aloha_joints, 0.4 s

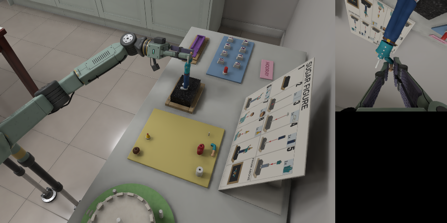R joints -103 71 58 60 39 55 -132, 608 639 185, 100 -2 8, 6 89 -45, 11. Torso joints 612. Base. Camera 820 -34 758, -25 56 -79, 92 38 -2
[-1.796, 1.236, 1.011, 1.041, 0.686, 0.961, -2.311, 0.09, 0.612, 0.000, 0.000, 0.000]

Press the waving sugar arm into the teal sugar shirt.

[-1.796, 1.231, 1.011, 1.040, 0.686, 0.961, -2.307, 0.18, 0.612, 0.000, 0.000, 0.000]
